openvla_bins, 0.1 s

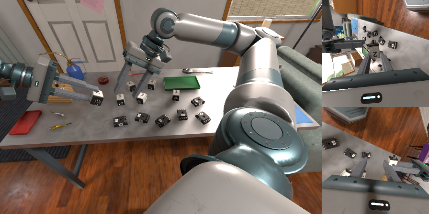R -127 -55 524, -53 72 44, -78 -21 -59, 62. L -247 -47 514, 75 21 63, -51 79 35, 34. Camera 525, 0 -70 -71

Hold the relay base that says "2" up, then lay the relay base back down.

145 132 136 130 139 123 123 130 125 123 138 138 131 48
